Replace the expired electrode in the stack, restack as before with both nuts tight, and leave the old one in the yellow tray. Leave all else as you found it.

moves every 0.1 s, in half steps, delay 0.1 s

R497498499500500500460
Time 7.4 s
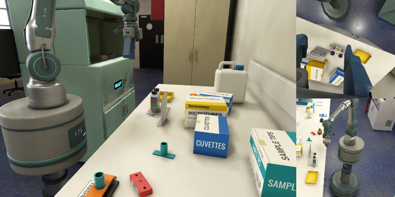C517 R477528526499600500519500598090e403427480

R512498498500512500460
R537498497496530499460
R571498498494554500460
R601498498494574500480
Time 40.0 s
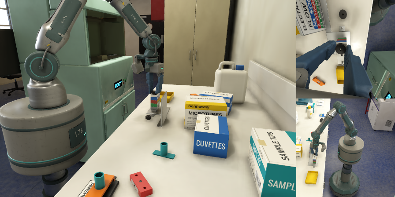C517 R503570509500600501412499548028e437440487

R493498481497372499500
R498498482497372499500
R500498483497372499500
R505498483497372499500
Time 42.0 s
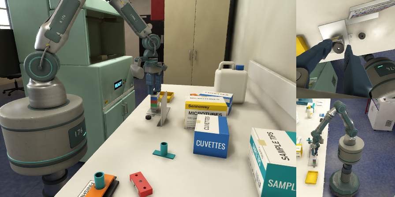C517 R502570505500600500423500437038e437439485

R493496515503624501500
R498496518502622499500
R502498516502622499500
R506498517500622500500
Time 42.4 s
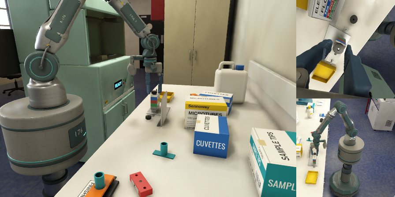C517 R501570508500600500401500517038e436439487

R509498514503624501500
R512498511502622499500
R515498505502622499500
R514498504500622500500
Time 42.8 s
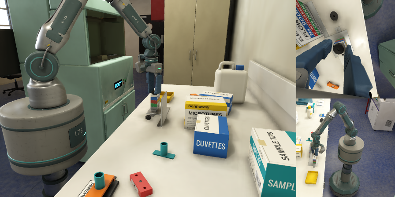C517 R504570511500600500456500590038e438441488

R515498501500624500500
R516498497502622499500
R516498492502622499500
R514496486502622499500
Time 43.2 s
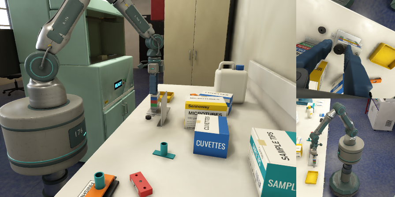C517 R507570512500600500529500596038e440442489

R512496485500624500500
R507496483500620500500
R501498485500602500500
R495498487500576500481
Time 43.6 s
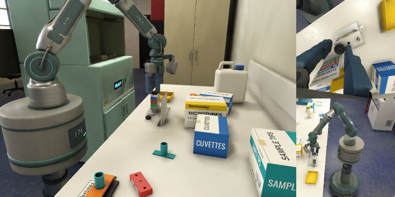C517 R510570509500600500594500533038e442443487

R493498492500544500500
hold
hold
R495498498500494500500
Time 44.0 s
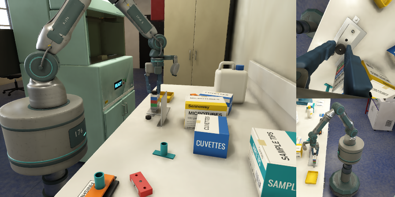C517 R510570508500600501600500506028e441443487

R496498499500472500500
R494498502500444500500
R492496507500412500500
R488496508499390498500
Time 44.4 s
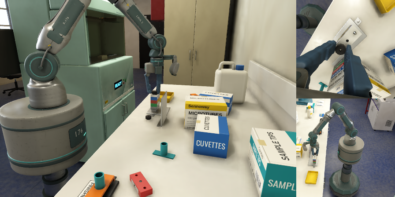C517 R509570509500600501596500530028e441443487

R486496509499378498500
R484498508498374501500
R482498504498374501500
R482496502498376501500
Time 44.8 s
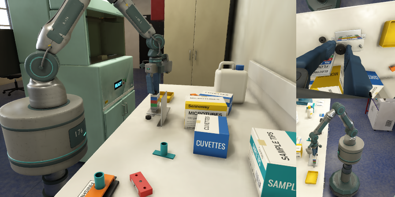C517 R508570511501600500553499585028e440442488

R480496498498376501500
R482496496498376501500
R483496493498378501500
R484496491498378501500
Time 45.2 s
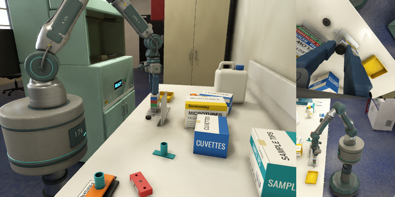C517 R505570511500600501470499595028e438441488

R485496488497378499500
R486496486497376499500
R490496484497376499500
R492496484497378499500
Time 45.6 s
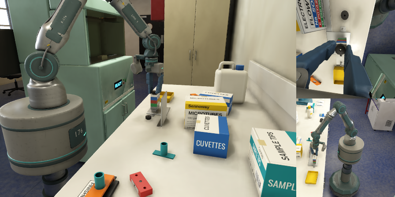C517 R503570509500600501409500541028e437440487

R497496484497378499500
R498498484497378499500
R502496487499376498500
R504496488499376498500
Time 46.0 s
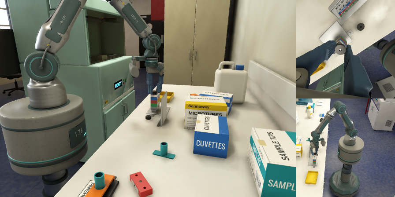C517 R503570506500600501409500459028e437440486

R505496490499376498500
R506496492499380498500
R504496494499398498500
R503498497500422500500
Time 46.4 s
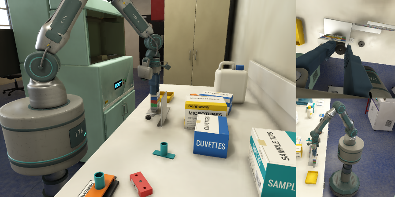C517 R505570504500600500470500404028e438440485

R499498498500454500500
R495498498
hold
hold
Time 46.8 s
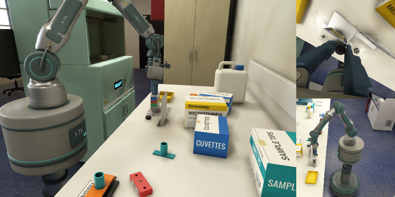C517 R507570504500600500507500400028e439441485

R497498499500500500500
hold
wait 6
R497498499500500500510
hold
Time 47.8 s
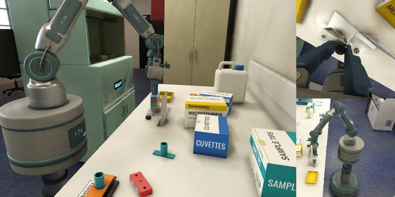C517 R507570504500600500507500400028e439441485

hold
hold
R497498499500506500500
R492496494500528500500
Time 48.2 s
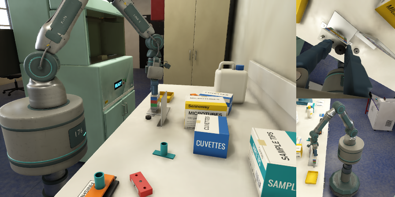C517 R507570504500600500507500400038e439441485

R485496493500558500500
R479496495500590500500
R479498501502610499500
R482498509502620499500
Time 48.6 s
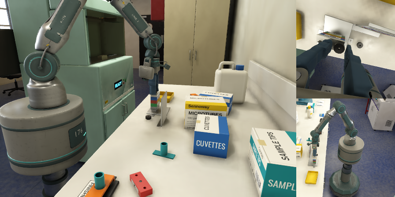C517 R504570503500600500462500407038e438440485

R485498512501622502500
R488496515501622502500
R490498514500622500500
R493496517500624500500
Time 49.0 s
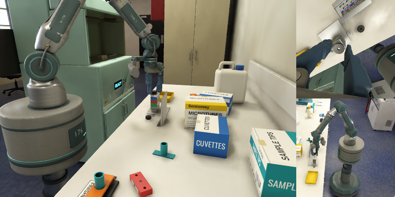C517 R502570506500600500406500466038e437439485

R498496518502624499500
R504496518502624499500
R507498514502622499500
R508498512503622501500
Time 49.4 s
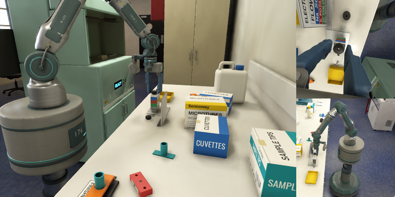C517 R502570510500600500418500558038e437440487

R510498511503622501500
R513498508500622500500
R516498503500622500500
R516498498500624500500
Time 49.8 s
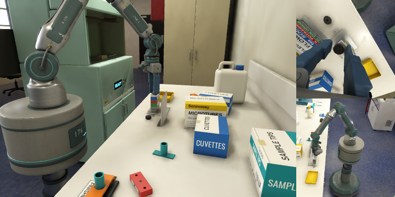C517 R505570512500600500478500598038e439441488

R518496496502624499500
R514498493502622499500
R512498487500622500500
R511496483500622500500
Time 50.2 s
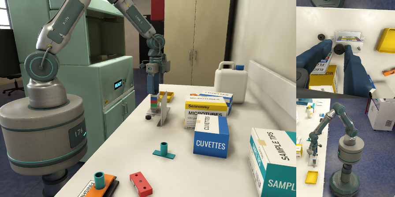C517 R508570511500600501559500581038e441443488

R509496482500618500500
R499496485499600498500
R493498487499574498481
R493498492500540500500
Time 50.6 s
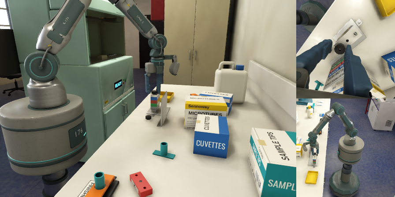C517 R510570508500600500598500518038e442443487

hold
R494498496500502500500
hold
hold
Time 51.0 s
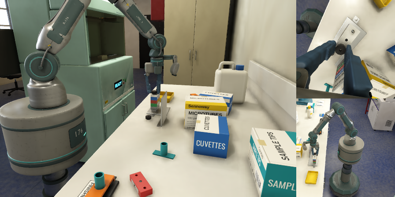C517 R510570508500600501600500506028e441442487

R495498498500492500500
R496498499500470500500
R493498505500442500500
R492498507498410501500
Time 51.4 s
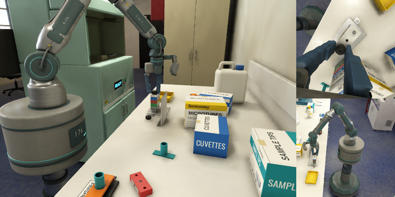C517 R510570508500600501598500518028e441442487

R488498508498388501500
R486498509500376500500
R484498508500374500500
R482498504500374500500
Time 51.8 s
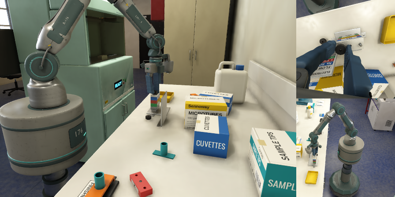C517 R508570511500600500551499586028e440442488

R482498502498376501500
R480498498498378501500
R482498496498378501500
R482496491498376501500
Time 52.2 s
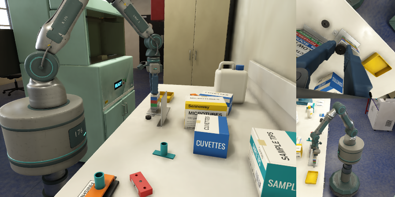C517 R505570511500600501479499598028e439441488

R484496491498376501500
R485496488498378501500
R486498486497378499500
R490498484497378499500
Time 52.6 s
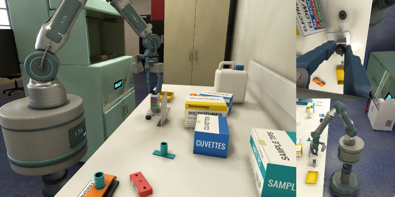C517 R503570509500600501412499548028e437440487

R492496484497376499500
R497496484497376499500
R499496485497378499500
R502496487499378498500
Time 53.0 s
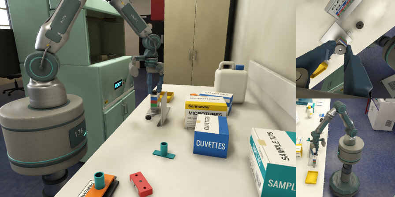C517 R503570506500600501406500466028e437440486

R504496488499376498500
R505496490499376498500
R506496492499382498500
R505496496499400498500
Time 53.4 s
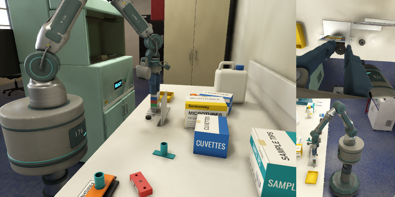C517 R505570504500600500463500407028e438440485

R501496497500424500510
R497496499500458500500
R495496498500484500500
hold
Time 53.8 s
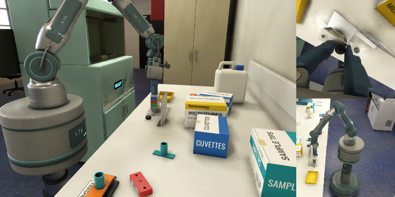C517 R506570504500600500507500400038e439441485

R499498498500506500500
R496500495500530500500
R491498493500558500500
R483496495500588500500
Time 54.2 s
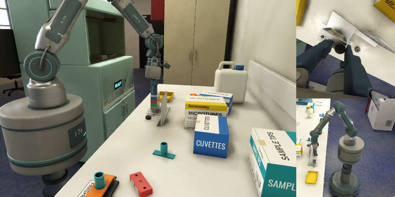C517 R505570503500600500494500400038e439441485

R482496502500610500500
R482498509500620500500
R483498512502622499500
R486496515502622499500
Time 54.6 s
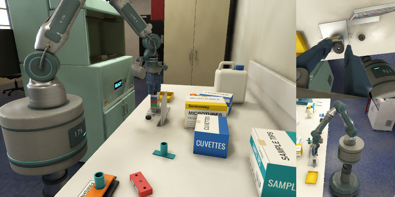C517 R502570504500600500428500431038e437440485

R491496516500624500500
R495498517501624502500
R498498518503622501500
R502498516502622499500
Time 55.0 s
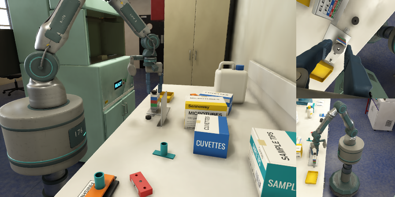C517 R501570508500600500400500508038e436439486

R505496515500622500500
R509498514500624500500
R512498511502624499500
R515498507502622499500
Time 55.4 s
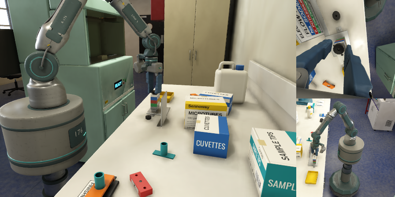C517 R503570511500600500449500586038e438441488

R516496503502622499500
R516498498500622500500
R515498495500624500500
R514498491502622499500
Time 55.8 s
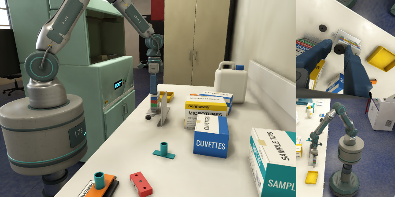C517 R507570512500600500521500598038e440442489

R513496489502622499500
R512496485502622499500
R509498482500618500500
R500498483500600500500
